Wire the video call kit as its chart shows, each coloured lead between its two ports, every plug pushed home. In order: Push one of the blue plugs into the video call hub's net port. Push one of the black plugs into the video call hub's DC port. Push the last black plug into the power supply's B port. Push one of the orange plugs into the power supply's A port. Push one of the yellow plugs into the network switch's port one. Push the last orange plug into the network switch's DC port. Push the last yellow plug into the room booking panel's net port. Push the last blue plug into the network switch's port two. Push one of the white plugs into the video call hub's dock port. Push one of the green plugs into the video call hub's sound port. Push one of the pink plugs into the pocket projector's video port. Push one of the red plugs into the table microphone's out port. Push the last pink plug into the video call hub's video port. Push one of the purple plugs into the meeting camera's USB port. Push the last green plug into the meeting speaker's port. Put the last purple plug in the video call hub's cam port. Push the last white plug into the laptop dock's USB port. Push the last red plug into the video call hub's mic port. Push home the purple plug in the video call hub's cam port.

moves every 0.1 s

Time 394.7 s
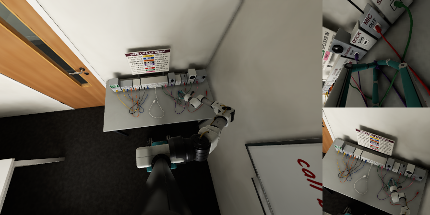C570 R546798410458553574527585454008t500495697i512503699m488503699e606692305

Rt500512495i475490490m524490490
Rt500510496i476490490
Rt500509497i477491491m522491491
Rt500508497i478491491
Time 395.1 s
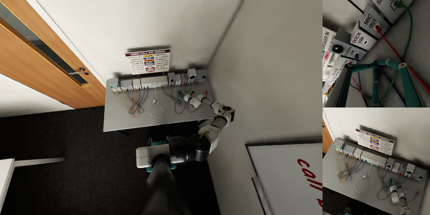C570 R546798410458553574527585454007t500496696i512503699m488503699e606692305

Rm521492492
Rt500507497i479492492m520492492
R500499499
R501499499i480492492
hold
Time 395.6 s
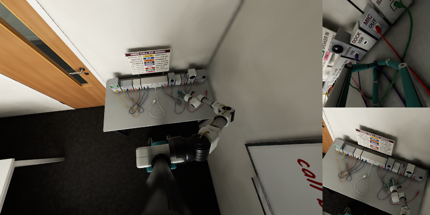C570 R547799410458553574527585454007t500495696i512503699m488503699e606692305

hold
Rt500508497i479492492m521492492
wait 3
Re496495507
Re495492510
